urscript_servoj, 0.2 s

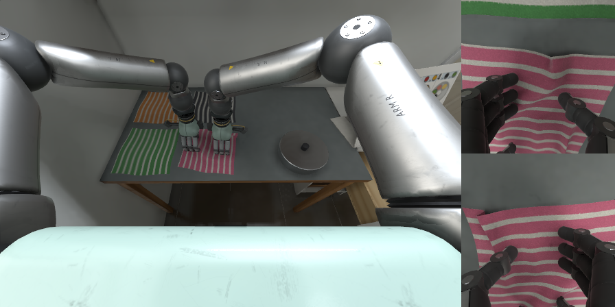R joints 103 1 -118 86 -63 14 1, 517 32 815, 0 0 -100, -100 9 0, 53, tips 0 -36 145, 23 34 147, 0 34 147, -23 34 147. L joints 104 28 -121 98 -65 10 -26, 532 161 814, -2 0 -100, 100 -9 -2, 52, tips 0 36 145, 23 -34 147, 0 -34 147, -23 -34 146. Torso joints 664. Base. Head 0 58. Camera 125 1 1376, 53 0 -85, 0 -100 0
servoj([1.7903, 0.0110, -2.0540, 1.5031, -1.1079, 0.2429, 0.0177]) # right
rq_move(148) # right
set_thumb([0.000, -0.036, 0.145]) # right
set_index([0.023, 0.034, 0.147]) # right
set_middle([0.000, 0.034, 0.147]) # right
set_ring([-0.023, 0.034, 0.147]) # right
servoj([1.8188, 0.4825, -2.1127, 1.7144, -1.1294, 0.1714, -0.4576]) # left
rq_move(150) # left
set_thumb([0.000, 0.036, 0.145]) # left
set_index([0.023, -0.034, 0.147]) # left
set_middle([0.000, -0.034, 0.147]) # left
set_ring([-0.023, -0.034, 0.146]) # left
set_torso([0.664])
set_base([0.000, 0.000, 0.0000])
set_head([0.0002, 1.0120])

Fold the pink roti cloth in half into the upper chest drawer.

servoj([1.7710, 0.0073, -2.0617, 1.4946, -1.0996, 0.2296, 0.0214]) # right
set_middle([0.000, 0.035, 0.147]) # right
servoj([1.8015, 0.4823, -2.1193, 1.7100, -1.1152, 0.1532, -0.4659]) # left
rq_move(148) # left
set_middle([0.000, -0.035, 0.147]) # left
set_ring([-0.023, -0.035, 0.146]) # left
set_base([0.000, 0.000, 0.0002])
set_head([0.0020, 1.0116])
